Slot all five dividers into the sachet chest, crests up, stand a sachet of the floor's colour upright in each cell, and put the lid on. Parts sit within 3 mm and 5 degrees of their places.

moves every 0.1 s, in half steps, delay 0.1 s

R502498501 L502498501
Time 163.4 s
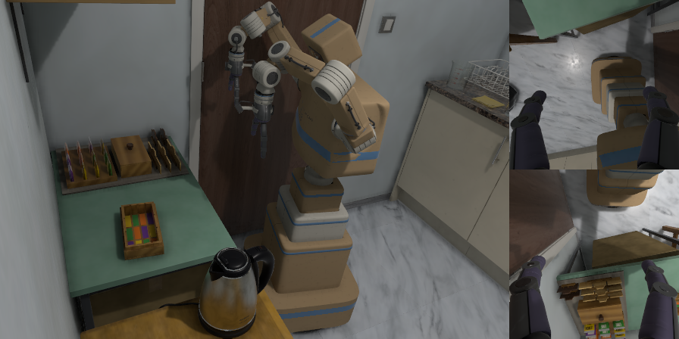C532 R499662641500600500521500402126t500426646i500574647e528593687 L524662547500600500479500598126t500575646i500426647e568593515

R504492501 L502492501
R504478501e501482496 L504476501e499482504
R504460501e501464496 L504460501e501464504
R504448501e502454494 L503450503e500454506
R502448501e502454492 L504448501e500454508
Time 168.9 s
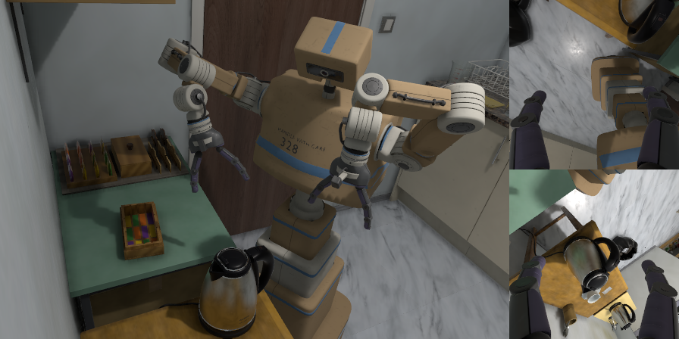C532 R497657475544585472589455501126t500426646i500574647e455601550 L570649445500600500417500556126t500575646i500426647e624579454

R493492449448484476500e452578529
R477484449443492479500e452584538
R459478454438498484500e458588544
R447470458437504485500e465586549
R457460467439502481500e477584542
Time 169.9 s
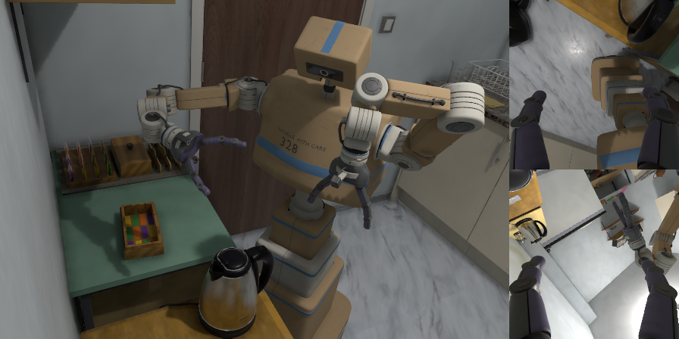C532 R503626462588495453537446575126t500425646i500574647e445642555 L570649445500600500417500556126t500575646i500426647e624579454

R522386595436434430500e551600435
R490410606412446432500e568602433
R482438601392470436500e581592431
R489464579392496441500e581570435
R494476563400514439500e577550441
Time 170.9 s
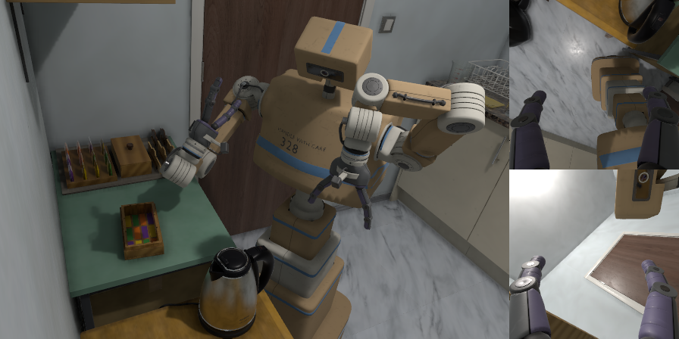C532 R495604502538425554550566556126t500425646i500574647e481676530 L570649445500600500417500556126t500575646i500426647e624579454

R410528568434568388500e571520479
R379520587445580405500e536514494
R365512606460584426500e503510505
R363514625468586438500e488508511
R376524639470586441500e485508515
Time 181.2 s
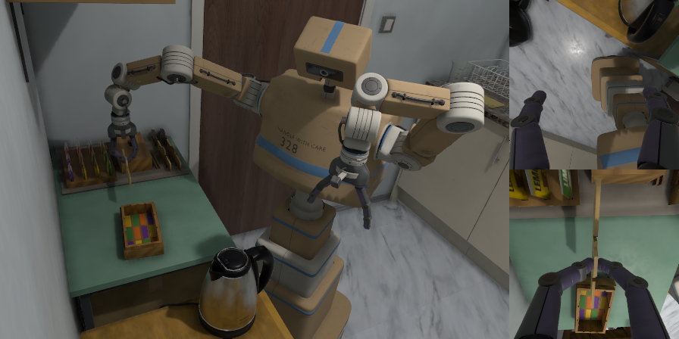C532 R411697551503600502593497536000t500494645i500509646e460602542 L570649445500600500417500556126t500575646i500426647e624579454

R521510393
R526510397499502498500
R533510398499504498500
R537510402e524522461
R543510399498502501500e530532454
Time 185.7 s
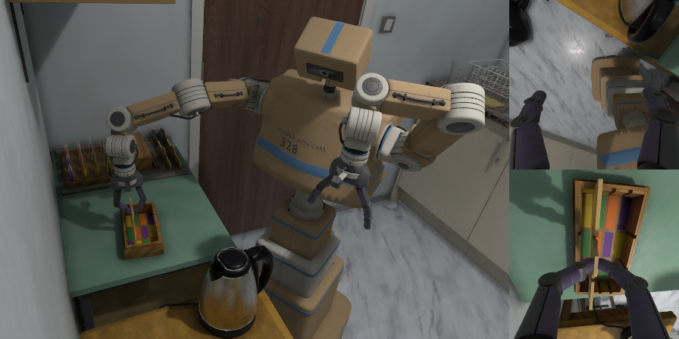C532 R429708502506600501594494535000t500494645i500509646e471617523 L570649445500600500417500556126t500575646i500426647e624579454

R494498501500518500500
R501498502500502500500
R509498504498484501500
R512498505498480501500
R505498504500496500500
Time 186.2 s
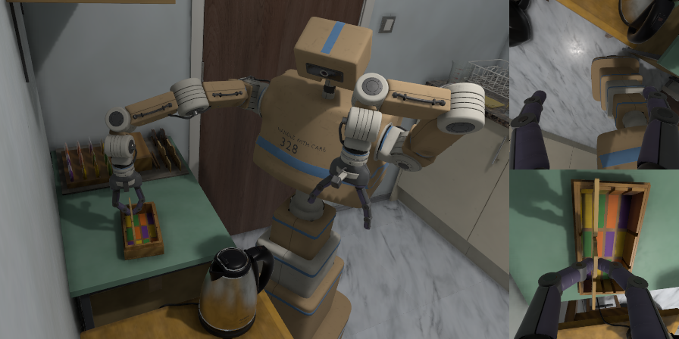C532 R428708502506600500594494534000t500494645i500509646e471617523 L570649445500600500417500556126t500575646i500426647e624579454

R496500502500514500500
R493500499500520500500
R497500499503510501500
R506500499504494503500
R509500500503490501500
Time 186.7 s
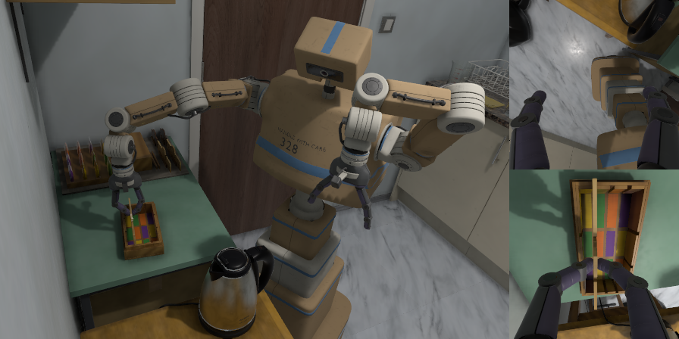C532 R428709501506600501596494527000t500494645i500509646e470618523 L570649445500600500417500556126t500575646i500426647e624579454

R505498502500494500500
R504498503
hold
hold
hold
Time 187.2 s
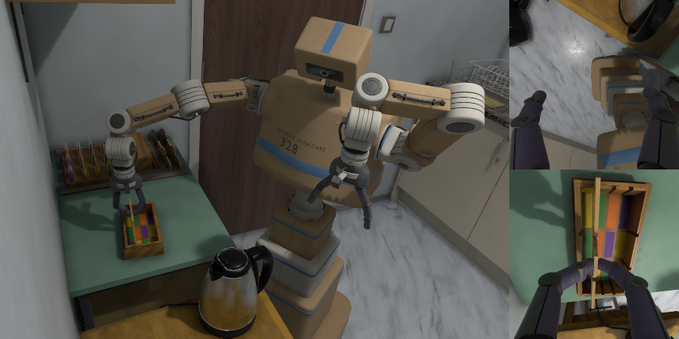C532 R428709501506600502595494531000t500494645i500509646e471618523 L570649445500600500417500556126t500575646i500426647e624579454

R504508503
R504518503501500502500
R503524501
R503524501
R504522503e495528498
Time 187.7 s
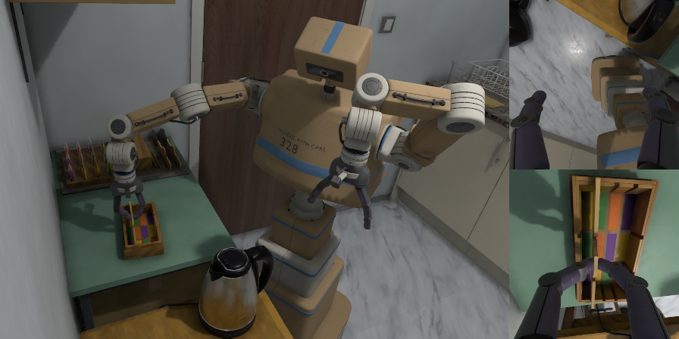C532 R428714501505600502595494531000t500494645i500509646e471621522 L570649445500600500417500556126t500575646i500426647e624579454

R504518503e496530500
R502510504
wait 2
Rt500516492i500474486
Rt500506497i500491496
R503498501t500499500i500501500
Rt500497500i500503500
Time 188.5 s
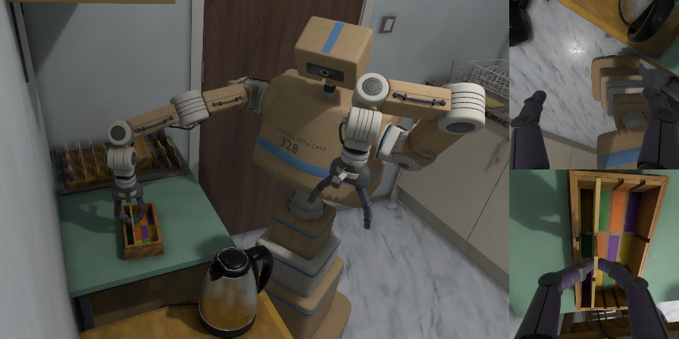C532 R428717501505600502595494531000t500493645i500510647e471625522 L570649445500600500417500556126t500575646i500426647e624579454

R503490501t500495500i500504500
R502480504t500491500i500507500
R502468504i500505500
R502462508i500503500
R486470533
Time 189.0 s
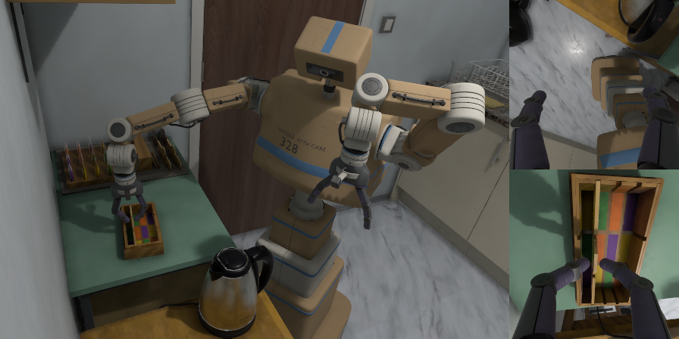C532 R428713501505600502595494531016t500484645i500516647e471621522 L570649445500600500417500556126t500575646i500426647e624579454

R471484564
R463494586500498500500
R461496599501496502500
R463496607
R468496609501498502500
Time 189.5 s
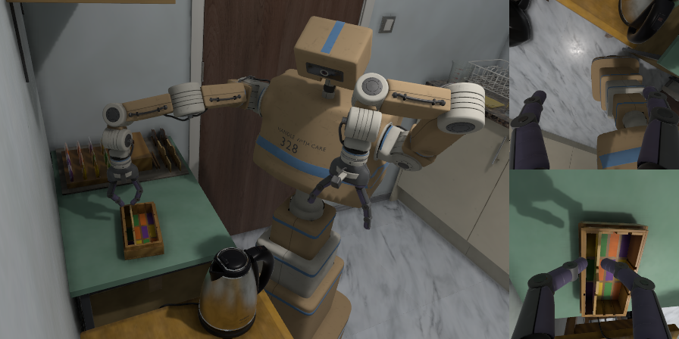C532 R419710520504600502594495533017t500483645i500517647e466620527 L570649445500600500417500556126t500575646i500426647e624579454

R475496608499496503500
R478496610e467490536
R487496610501496502500e470484537
R494496613e468498538
R500494612501496502500e471506534
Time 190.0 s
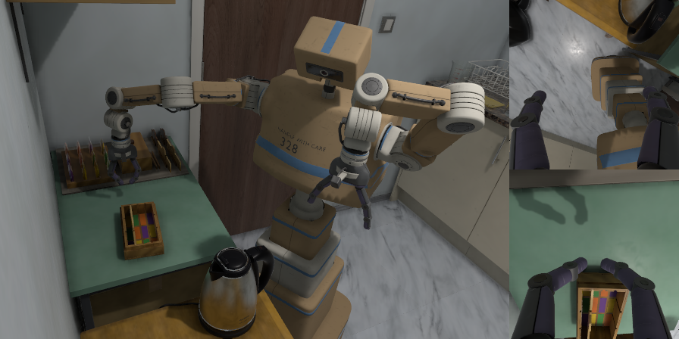C532 R413710549503600501593497536017t500483645i500517647e458618535 L570649445500600500417500556126t500575646i500426647e624579454

R505494609e470498541
R512496610501498502500e472490545
R520496612501496502500
R527496606501496502500
R533496605501496502500
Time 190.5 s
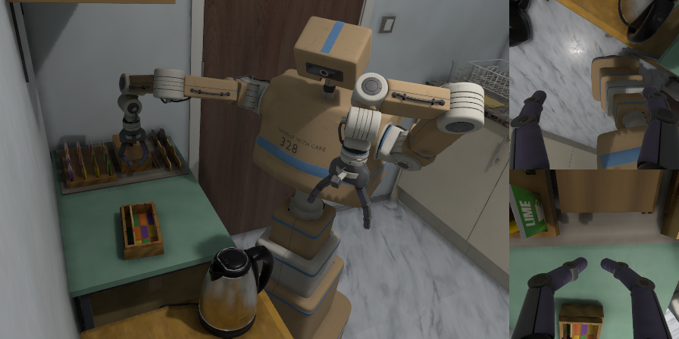C532 R416710579502600501592498538017t500483645i500517647e450618547 L570649445500600500417500556126t500575646i500426647e624579454

R539496604e477494554
R546496600498496501500e478486560
R553496596e480494559
R556496590501496502500
R550496571
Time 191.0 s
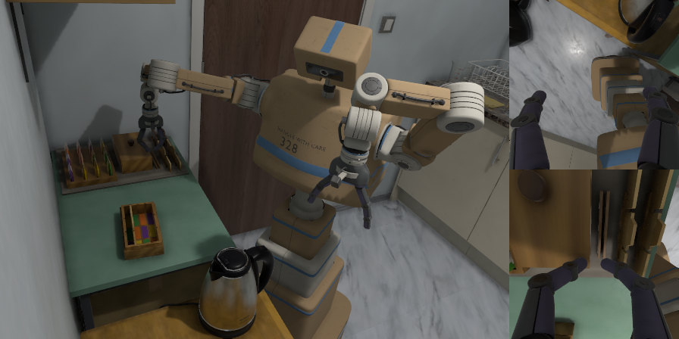C532 R427709606500600500591500541017t500483645i500517647e444617563 L570649445500600500417500556126t500575646i500426647e624579454

R537496550500498500500e492496536
R522496527t500500501e497490524
R509496509
hold
hold
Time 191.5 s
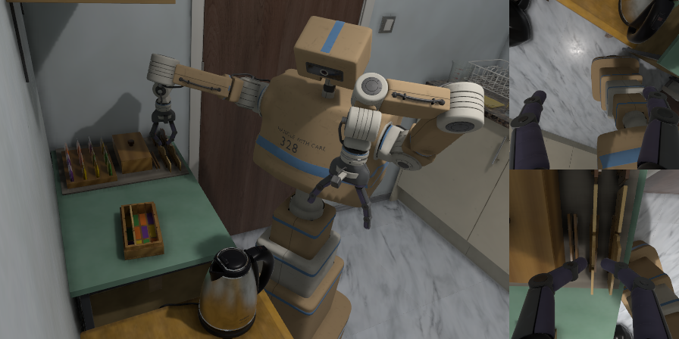C532 R433709615500600500591500542017t500483646i500517647e443616569 L570649445500600500417500556126t500575646i500426647e624579454

hold
hold
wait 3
R502512499t500506500i500495500
R500528500501498502500
R500534500t500506500i500495500
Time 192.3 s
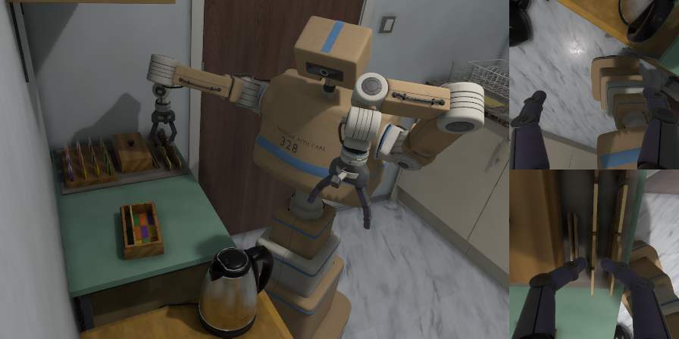C532 R433711615500600500591500542013t500486647i500515647e443618569 L570649445500600500417500556126t500575646i500426647e624579454

R500528500t500506500i500495500
R503514501t500506500i500495500
Rt500505500i500495500
R504498500t500505497i500492496
Rt500513492i500480489
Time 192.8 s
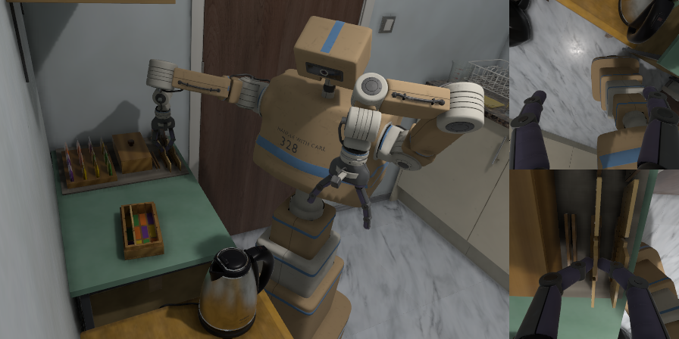C532 R433717615500600501590500543002t500492647i500511648e442620569 L570649445500600500417500556126t500575646i500426647e624579454

Rt500521487i500469480
Rt500522487i500468480
hold
R503494501
R503488501
R503478501
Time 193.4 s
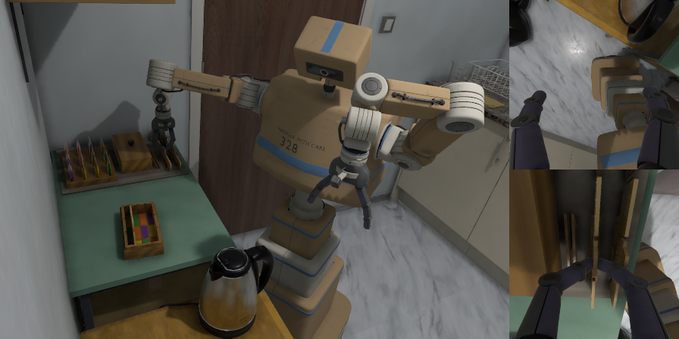C532 R433716615500600501590500543000t500494645i500509646e442620569 L570649445500600500417500556126t500575646i500426647e624579454

R503456501
R500436496
R484428470
R466436443499502498500e528442460
R457454421499504498500e531448453
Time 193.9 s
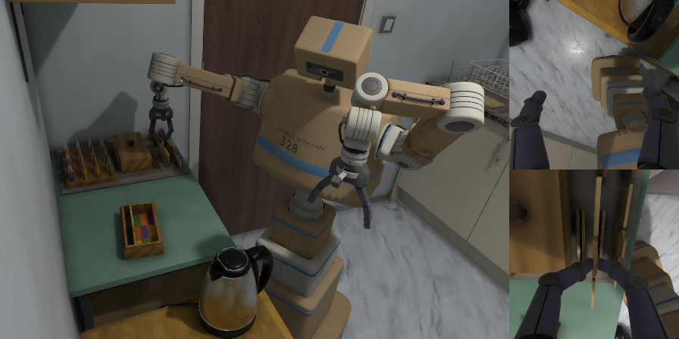C532 R429702609500600501590500543000t500494645i500509646e447610563 L570649445500600500417500556126t500575646i500426647e624579454

R454472409499504498500e530468447
R459486401501504497500
R466494396
R473496394500504500500
R481496394
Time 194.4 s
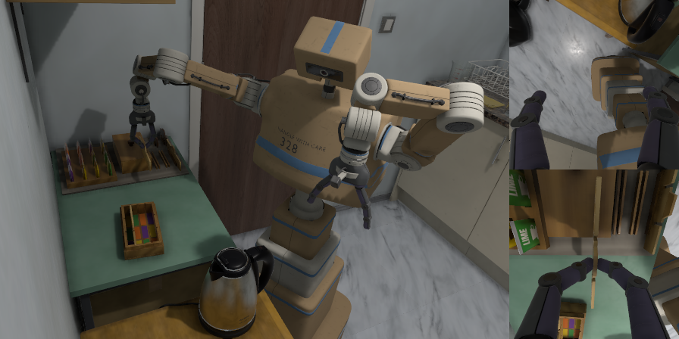C532 R419699585501600501592498540000t500494645i500509646e453605551 L570649445500600500417500556126t500575646i500426647e624579454

R489496392500504500500
R494498389
R501498390499502498500
R508498390497504499500
R515496391497504499500
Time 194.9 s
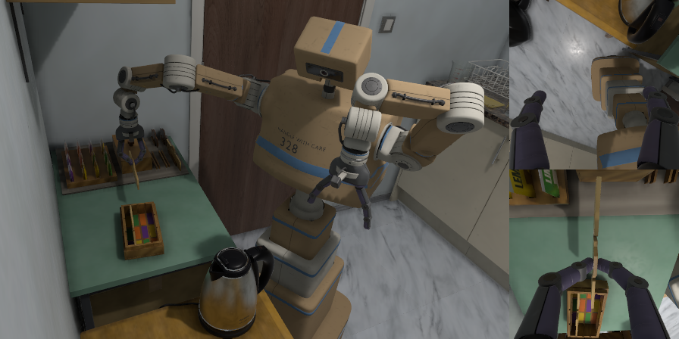C532 R417699552502600502593497536000t500494645i500509646e463605536 L570649445500600500417500556126t500575646i500426647e624579454

R521496393
R525498392500502500500
R533498395500504500500
R541498395499504498500
R544498398
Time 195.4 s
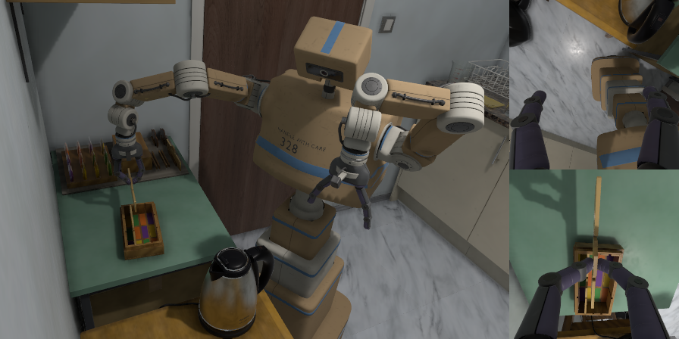C532 R424699524503600502594496534000t500494645i500509646e472606527 L570649445500600500417500556126t500575646i500426647e624579454

R547504403499502498500
R551512410
R540522435500502500500
R528526460
R514518483497502499500
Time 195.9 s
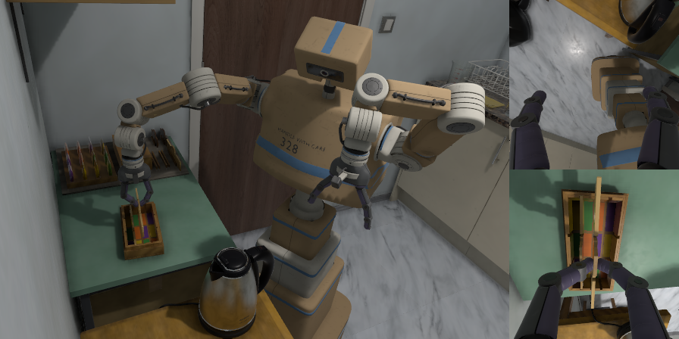C532 R434704503504600503595495532000t500494645i500509646e479609521 L570649445500600500417500556126t500575646i500426647e624579454

hold
R502498504
hold
R501496502498498501500
R502500504493496508500
R501502506487496514500
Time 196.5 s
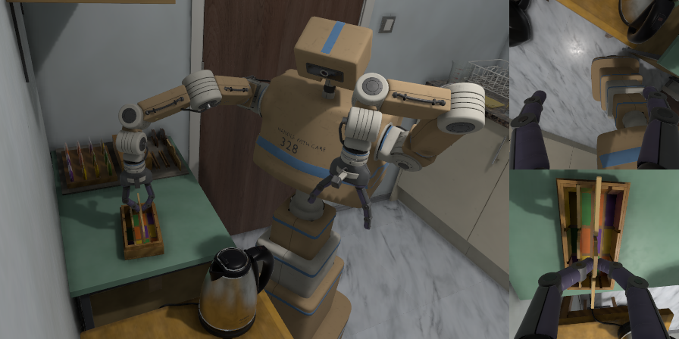C532 R435705502504600501595496532000t500494645i500509646e481609520 L570649445500600500417500556126t500575646i500426647e624579454

R506500506490502510500
R508500507496508505500
R502500504499502503500
R497500499500494500500
R500500500500498500500
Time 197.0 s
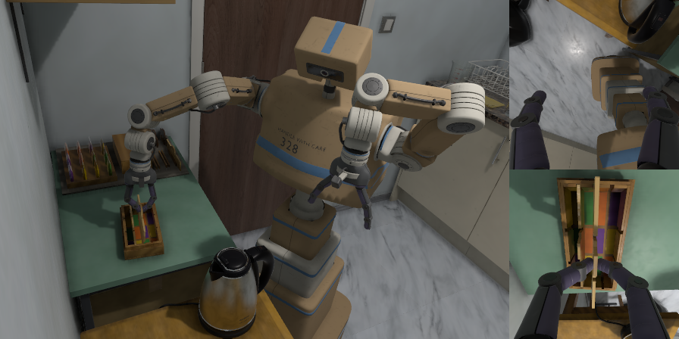C532 R435706503497600495595504532000t500494645i500509646e484609518 L570649445500600500417500556126t500575646i500426647e624579454

R506500503500508500500
R505500504501510497500
R496500502503506494500
R489500501504504491500e466520509
R487502501504506491500
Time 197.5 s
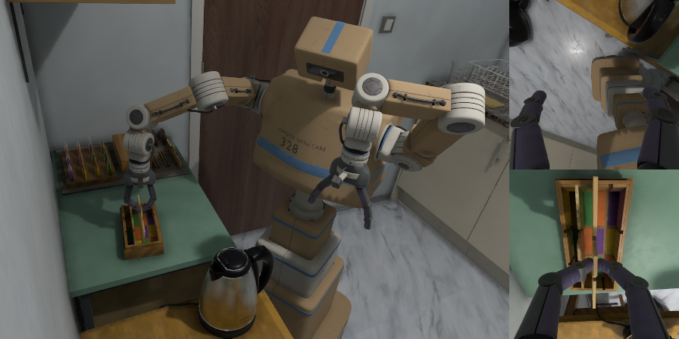C532 R435707503500600497596501528000t500494645i500509646e481611519 L570649445500600500417500556126t500575646i500426647e624579454

R494500501503500494500
R505498504502488499500e500514496
R512498505501478502500
R511498503501484502500
R503498501500502500500i500468479
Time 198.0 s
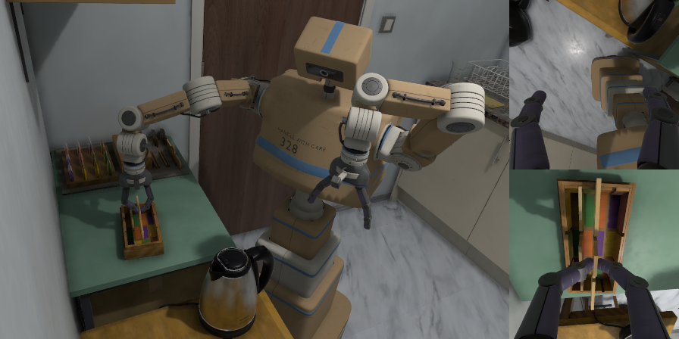C532 R434707503503600499593497535000t500494645i500509646e480613518 L570649445500600500417500556126t500575646i500426647e624579454

R494498501500516500500
R491498500500518500500
R501500502500502500500
R509500504500486500500
R512498505500480500500
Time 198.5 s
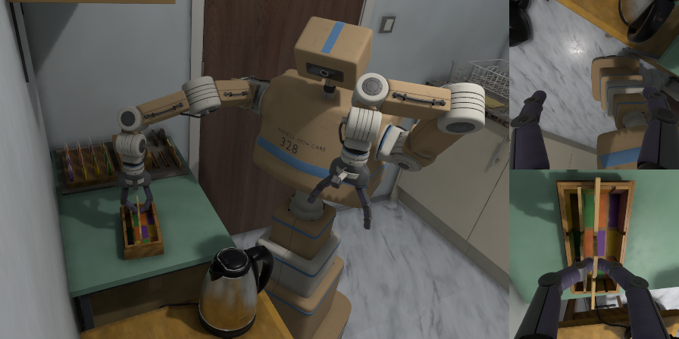C532 R434708503503600499595497530000t500494645i500509646e480613519 L570649445500600500417500556126t500575646i500426647e624579454

R505498504500494500500
R496498502500512500500
R491498500500520500500
R496498500500510500500
R505498504500492500500
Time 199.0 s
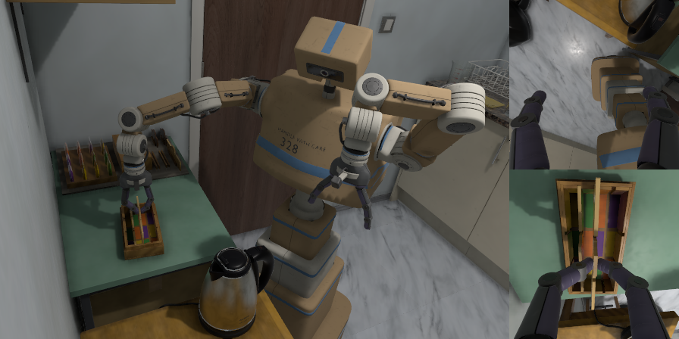C532 R433708503503600499596497528000t500494645i500509646e479614519 L570649445500600500417500556126t500575646i500426647e624579454

R512498505500480500500
R509498504
R501500502500504500500
R493500499500518500500
R493500499500518500500
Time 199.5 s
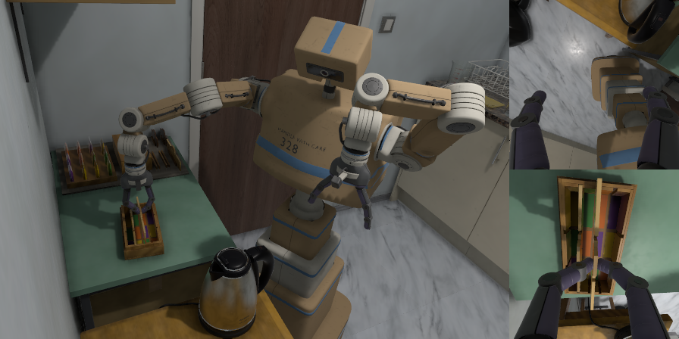C532 R434708503503600500595497532000t500494645i500509646e479614519 L570649445500600500417500556126t500575646i500426647e624579454

R502500499501502502500
R506500499504490503500
hold
hold
R504496503
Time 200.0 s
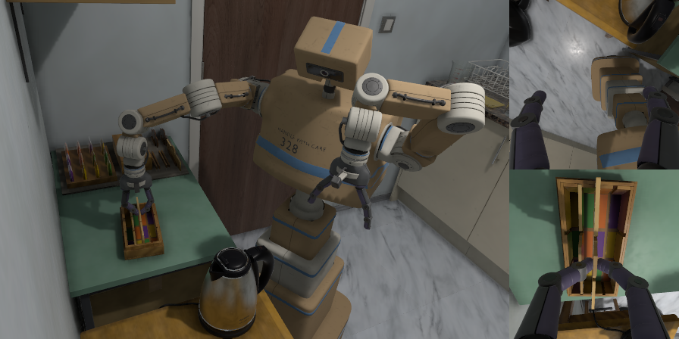C532 R434709503503600501595497531000t500494645i500508646e480615518 L570649445500600500417500556126t500575646i500426647e624579454

hold
hold
R501508502
R501520502
R504526503
